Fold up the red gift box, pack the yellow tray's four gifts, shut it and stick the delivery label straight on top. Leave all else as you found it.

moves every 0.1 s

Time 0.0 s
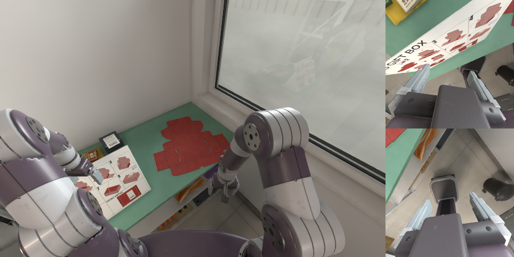C544 R530670328500600500600500499094e536547303 L390643328499600500600501500094e425540290

R501499499 L501499499
R505501508 L516505505
R510504522501501501500 L538513515501501499500
R514506531 L552519524
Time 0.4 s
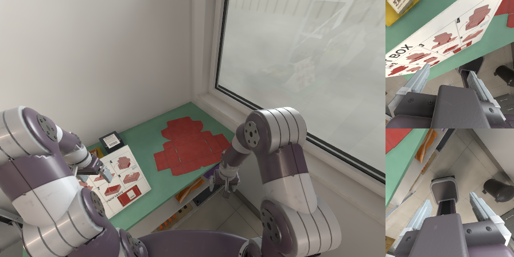C543 R533671335499600501600501498094e538549306 L400647333500600501600500499094e427540292

R516506534501501501500 L556520528501502499500
R516506534501502501500 L554521530
R515506534502502501500 L552521532501502499500
R515506534 L549521535502502498500
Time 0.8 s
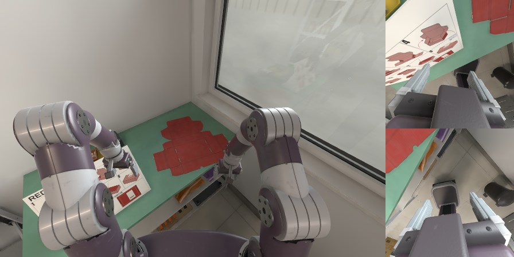C544 R539674349498600502600502496094e541554313 L422657346500600501600500497094e435545303

R515506534502501500500 L548522537
R515506534502502500500 L547522539502501498500
R515506534 L547522540502502498500
R515506534502501501500 L547522540502502498500
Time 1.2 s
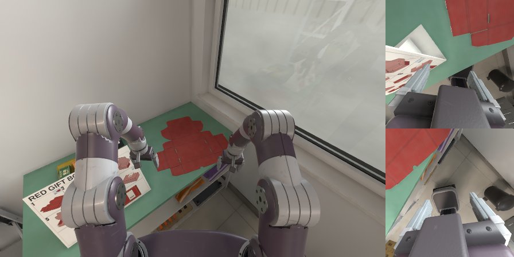C544 R545676362497600503600503495094e545561321 L439665361502600502600498495094e443554317

R515506534502502501500 L545522541502502498500
R515505533 L542521544
R514505532501501500500 L539521547502501498500
R513505533502501501500 L537522549502502498500
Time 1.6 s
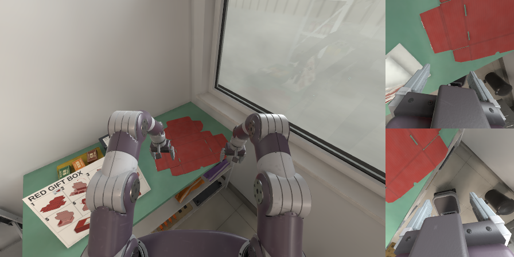C544 R552680378496600504600504492094e549570328 L459676382504600503600496492094e453569329

R513506533502501501500 L535521550502502498500
R510504524 L526515537503501498500
R505501510501501500500 L512507517
L502500503502500499500
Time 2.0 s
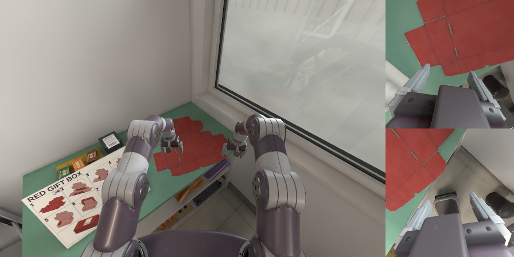C544 R555681386495600505599506491094e552577331 L468681394505600504599495491094e458584335

hold
hold
hold
hold
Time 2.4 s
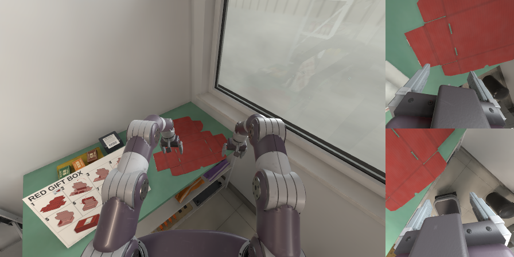C544 R555681387495600505599505491094e552577332 L468681394506600505599495491094e458584336

L499499501
hold
hold
L500499498
hold
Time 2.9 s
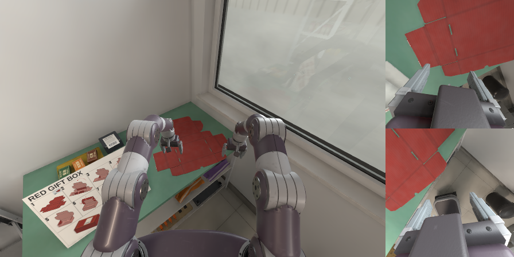C544 R555681387495600505599505491094e552577332 L468681395506600505599495491094e458584336

B501499501
B504495505
B511488514
B519479524
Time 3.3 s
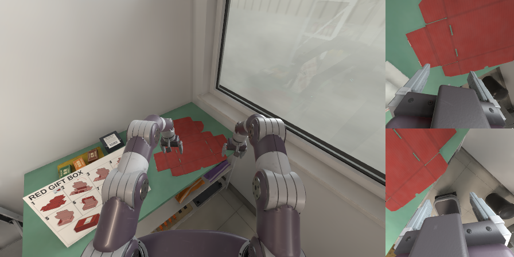C543 R556681387495600506599505491094e553577333 L468681395506600505599495491094e459584337

B527471532
B534464539
B539459545
B543455551
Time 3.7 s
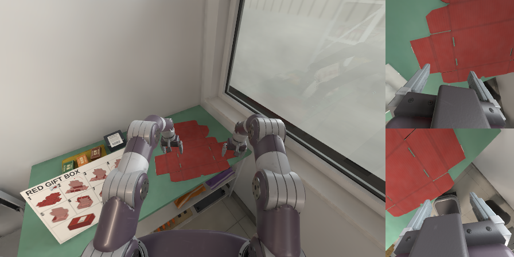C544 R555681387495600505599505491094e552577332 L468681395506600505599495491094e458584337

B545453554
B546452555
B546453554
B544455551
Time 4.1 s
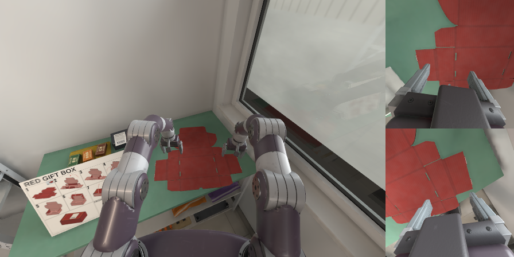C544 R555681387495600505599505491094e552577335 L468681395506600505599495491094e458584338

B541458547
B536462542
B529469536
B522476527
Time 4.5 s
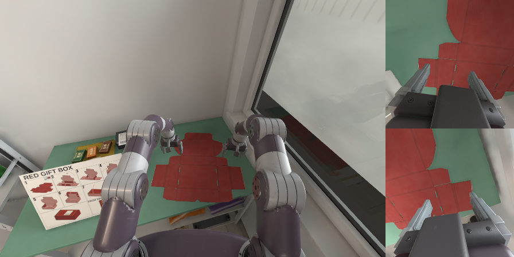C544 R555681386495600505599506491094e551577332 L467681394506600505599495491094e457584336

B515484518
B507492508
hold
hold
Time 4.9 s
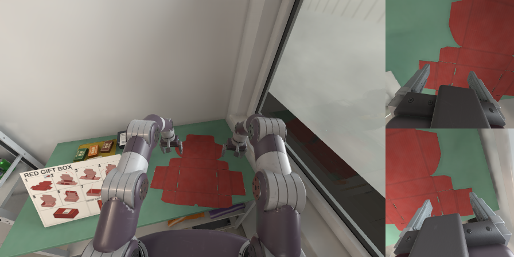C544 R555681386495600505599505491094e551577331 L467681394506600505599495491094e457583335

hold
hold
hold
hold
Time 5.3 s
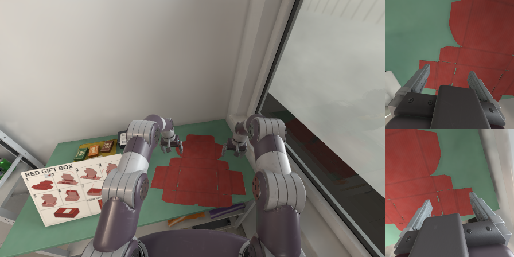C544 R555681387495600505599505491094e552577332 L468681395506600505599495491094e458584336

hold
hold
R496522500 L496520499
R493545503500499500500 L492541499500499500500
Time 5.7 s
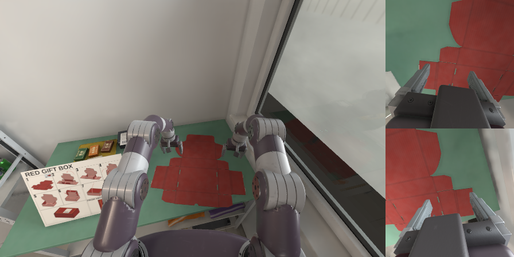C544 R554684387495600506599505491094e552580333 L467684395506600505599495491094e458586337

R492556504 L491552500
R493553503501499500500 L492550500
R495543500 L495542498
R498532498 L498531497
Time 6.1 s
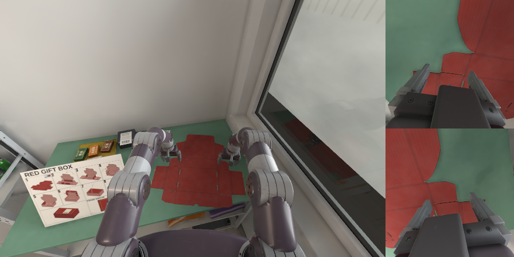C544 R552705388495600505600505492094e551597337 L464703395506600504600495492094e456603339

R500522497 L500521497
R500515498 L500515498
R500507499 L500508499
hold
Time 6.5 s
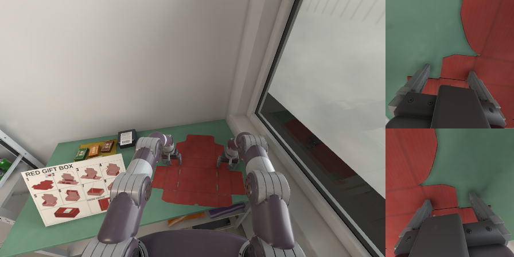C544 R552713389496600506600505492093e550603340 L464711396505600505600496492093e457609341

R499505499
hold
hold
R498502496 L500502496
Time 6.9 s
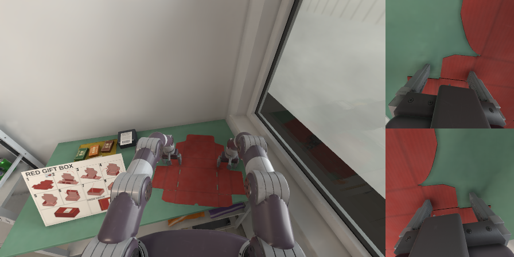C543 R552713389497600506600504492093e550604340 L464711396504600505600496492093e457609341

R497500492 L499499493
R496498485 L499498487
R496498479 L498497480
R497498476 L498497476
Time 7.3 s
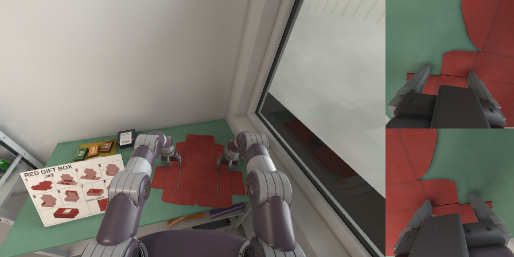C544 R551712383496600506600505493094e550599337 L464710390505600505600495491094e456603339

R496498478 L500498478
R487499493 L512499492
R479500508 L522500504
R481501510 L520500507
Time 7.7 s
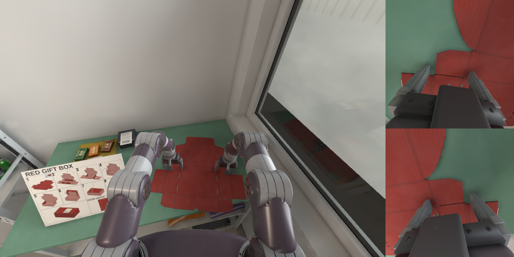C544 R546712381495600506600505493094e547597338 L469710388506600505600495492094e459601339

R488499503 L511500502
R494496500 L505496499
R495493499 L505492498
R494489500 L505489498500500498500
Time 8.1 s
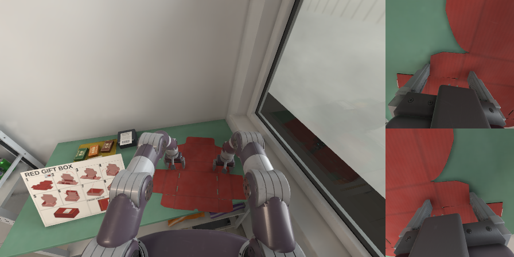C544 R544711382496600505600504492094e545597337 L471709388504600505600496492094e461601339

R493487500501500504500 L506488499500500496500
R492485500501500506500 L507486499500500494500
R491485500501500508500 L509484499500500492500
R490485500501500510500 L510484499499500490500
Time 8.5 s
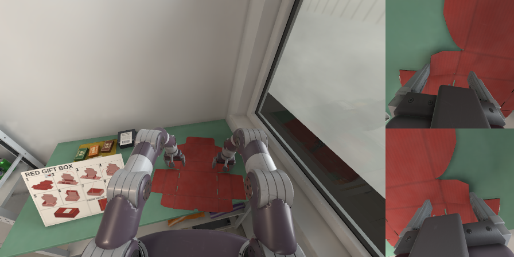C544 R542705382491599506599509493094e546592336 L472703388510599505599491492094e460596339

R489486500501500511500 L511486498499500489500
R487488500500500512500 L512488498499500489500
R486490500500500511500 L513491498499500489500
R489496500500500508500 L510496499499500492500
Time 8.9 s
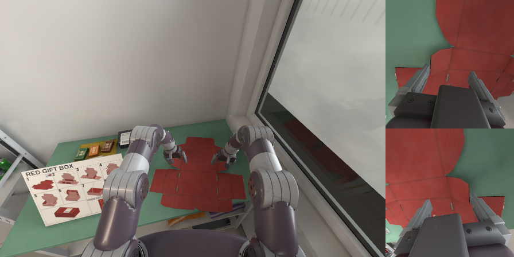C543 R539698383479597507597522493094e549588336 L475696389522598504597479491094e457591339

L507502499499500495500
R495504500
hold
R494504500
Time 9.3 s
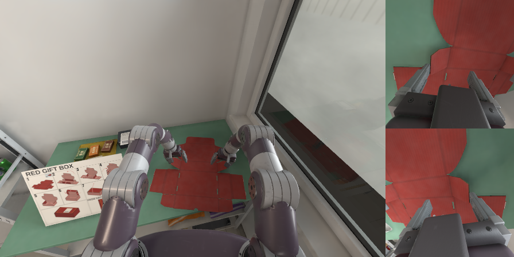C543 R539697383478597507597522493094e549587336 L475695388523597503597477492094e457591339

R492503501 L508503500
R489502503501501504492 L511502502500500496492
R484501503501500503500 L516501501500500497500
R479501503500500503486 L520501500500500497482
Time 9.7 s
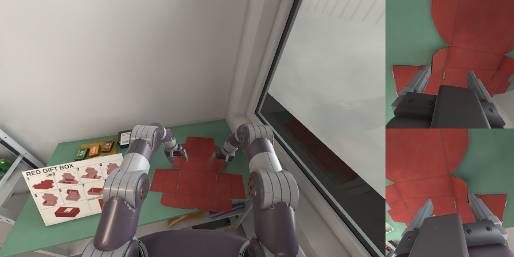C543 R537695384479598507597521493088e547586336 L478693390522598504597479492088e459590339

R477504503 L522504499500500497500
R478509503500500504484 L522509499500500496484
R479514502500500505500 L521514499499500495500
R480518502500500506485 L520518499499500494486
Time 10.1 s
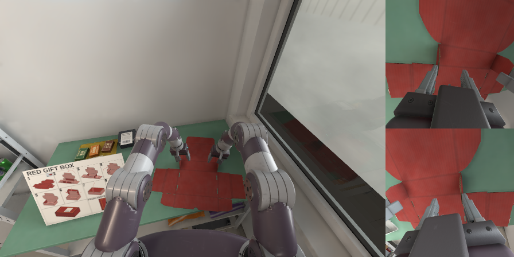C543 R529693386479598507597521492058e542585337 L486691390522598504597479492057e463589339

R483524502500499506500 L517524499499501494500
R487526501501499506489 L513526500500501495489
R491528501501499505500 L509528500500500495500
R492514504502500505496 L509512502501500495496
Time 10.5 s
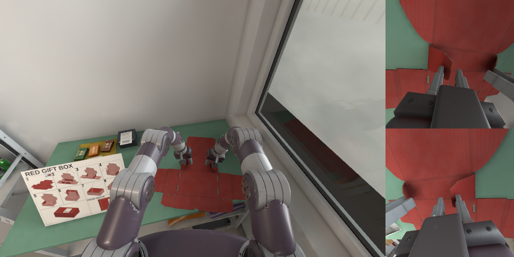C544 R523700384473596506596527493030e541592336 L491699387527596502596473492030e465596338

R495505498 L505504497501500496500
R497501496 L502501496
hold
hold
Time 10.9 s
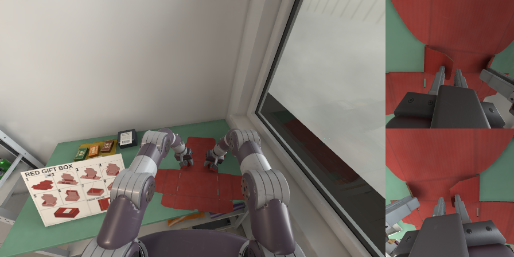C544 R521703384470595508595530493026e540594336 L493701387531595503595469492026e465598338

hold
L500500499
hold
R501497498 L499497498
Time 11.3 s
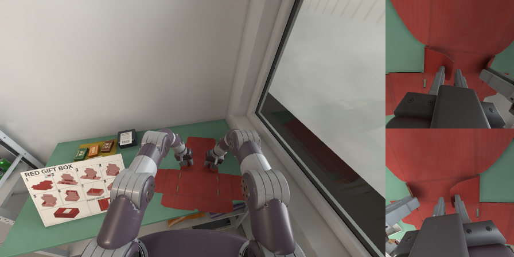C544 R521703384470595508595530493026e540594336 L493702387531595503595469492026e465598337

R508485498500500498500 L492485499500500503500
R515473497499500494500 L485473500501500507500
R522471496499500489500 L478471500501500511500
R524477493499499486504 L477478497501500514503
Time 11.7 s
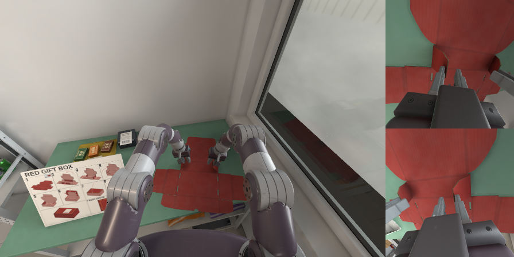C544 R526696383476597507597525493026e541585334 L489694387525597504597475492026e464589336

R514489482499492487500 L492493485500500513500
R503500471498483490510 L510507471498500510524
R498505465498479490500 L518514464498500509500
R498505464498478489507 L518514464498500509523
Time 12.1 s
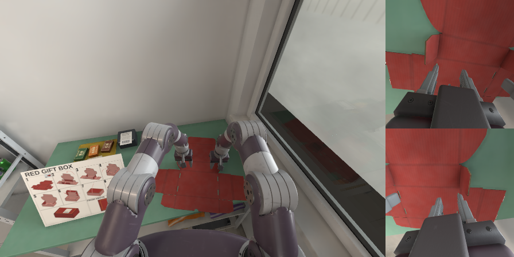C544 R530693373493600503599506513037e538579331 L489694377507600503599493492053e471585332

R496506464499476492500 L516514467498500507500
R494507466499473496508 L513514473498500505515
R493508468500468499500 L508513484499500503500
R493509470501464500511 L503512493
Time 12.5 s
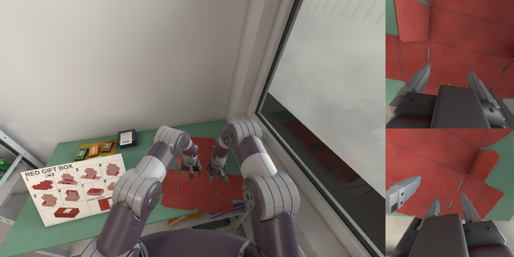C544 R528696361500600502589499545052e533576328 L494700367499600500600501492092e479587330

R492509470502462499500 L500511497
R492509470502461499510 L500511498
R492509470502460499500 L500510499
R492509471503462499511 L500510499
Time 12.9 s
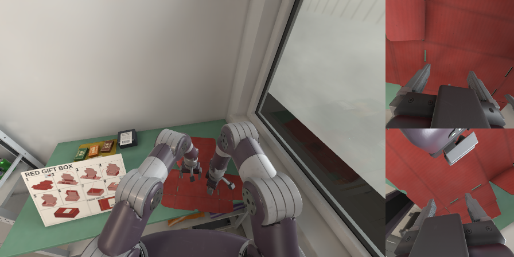C544 R525701347499600505543496590073e529576325 L495706366499600500600501492092e480591331

R493508472505470500500e493505488 L499510499e500506503
R495507473508479501500e493505488 L499508500
R496507471512486502505e493506490 L500508499e500504502
R496506467516492504500 L500508499
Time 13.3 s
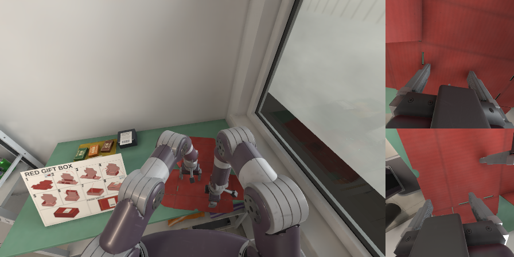C544 R523703337496599514511487598089e526577320 L494709366499600500600501492092e480593332

R497504470515497505500 L500508499
R499501483508499504500
R500501495502500502500 L499503499500500501500
hold
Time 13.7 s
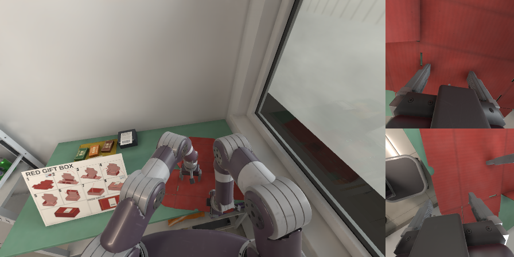C544 R522705328490595529507471595089e525582319 L495711367499600501600501492092e481595334

hold
R497512498508499502500 L499506499
R496523498514499505500 L499508499
R499519505513499504500 L499508499
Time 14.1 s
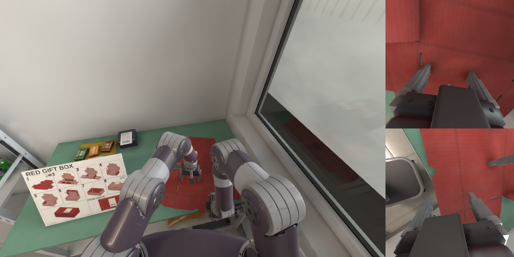C543 R521711328486591539508462592089e524590320 L495711367500600501600500492091e481595334

R501507514508500502500
R501492512
R501481506499500499500
R501476505497501498500
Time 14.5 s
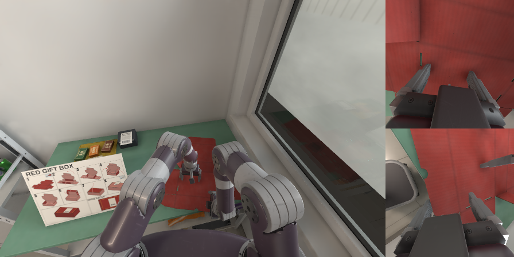C543 R521709332485589544508457590090e525590320 L495711367500600501600500492091e480595334

R501475509497501499500
R500476515497501499500
R501478521496501498500
R501482528493502497500
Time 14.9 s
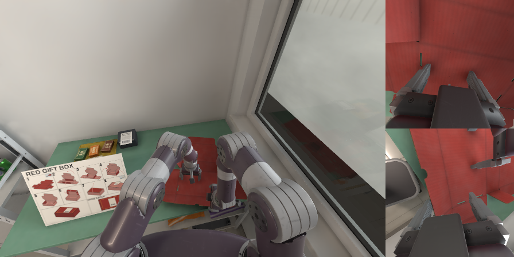C543 R522699336488592538508463592091e527577318 L495711368500600501600500492091e480596334

R501487532490502496493
R501495532486502496500
R499502492503500501500 L500500501500500500500
hold
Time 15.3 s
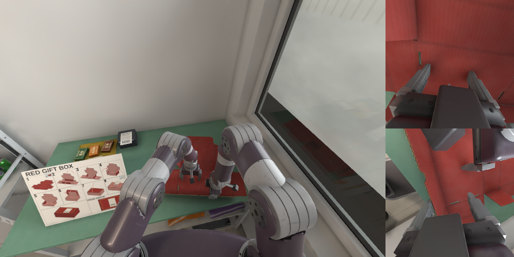C544 R522697342492596528508473596084e529573318 L495711367500600500600500492092e480595333

hold
hold
hold
R503502491502497500506
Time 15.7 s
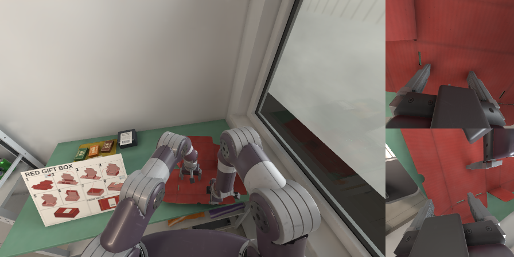C544 R522697339491594533508468594084e528573317 L495711368500600501600500492092e480595333

R506505483505494499500
R505510483506495500500
R502513489506498501500
R500509495504499501500
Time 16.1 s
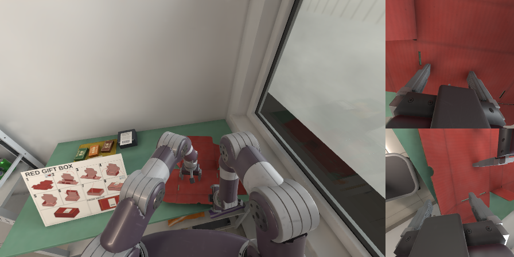C544 R524700334489592538502462592090e528579318 L495711368500600501600500492092e480595333

hold
hold
hold
hold
R499503505 L500505499
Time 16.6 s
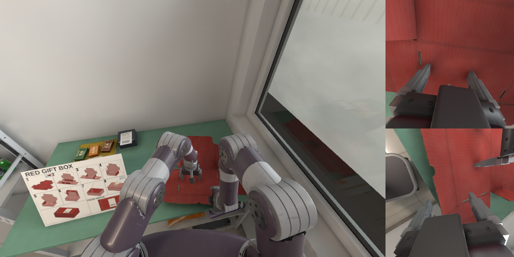C544 R524702333488591540502460591090e528581318 L495711368500600501600500492092e480595333

R498506510 L500509499
R499501514 L499510499
R500493518500501499500
R500486520499501498500
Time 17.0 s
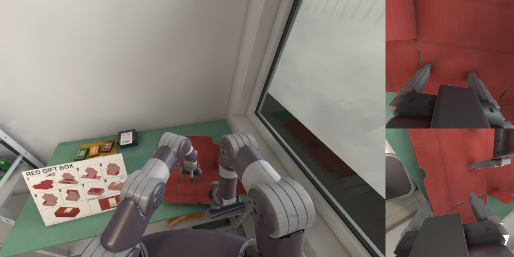C543 R524702340489591540502460592090e529580320 L495711369500600501600500492092e480596334

R500483522496501498500
R500485526492501498500
R500491528488501497492
R499498527485501496500
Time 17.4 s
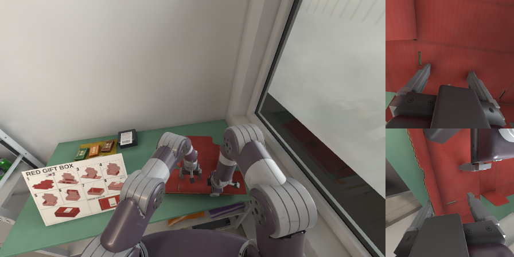C543 R524696350493596526502474597083e531573321 L495711369500600501600500492092e480596335

R500505525483501495479
R500513522482501495500
R500517518483501496500
R499513510490501498500
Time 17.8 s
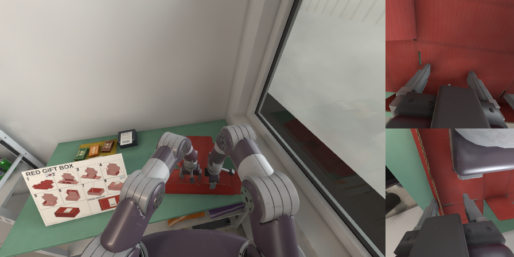C543 R524701357500600503502497600062e530580328 L495711369500600501600500493092e480596334

R500506504497500500500
R500502502501500501467
R500501501501500500500
hold
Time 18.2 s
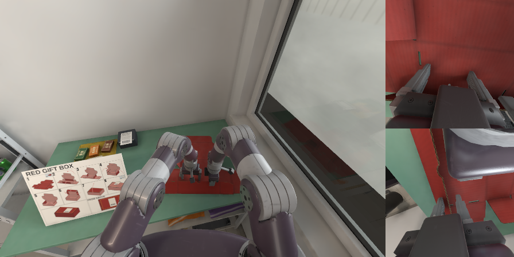C543 R524702358500600499502501600030e530582330 L495711369500600501600500492092e480596334

L499510498
hold
hold
R499487502501499500500 L499507498
R501474499501502500504 L500504499
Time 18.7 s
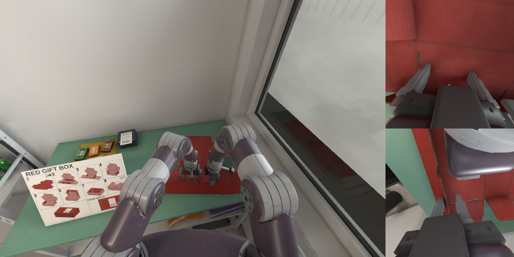C543 R524700357500600499502501600030e530580328 L495711368500600501600500492092e480596334

R510471483501520500500 L501502502500497501500
R519476468500541500500 L501499504500492502500
R519485472500551500500 L496488499500486502500
R515493484500553500503 L489476492500483500492
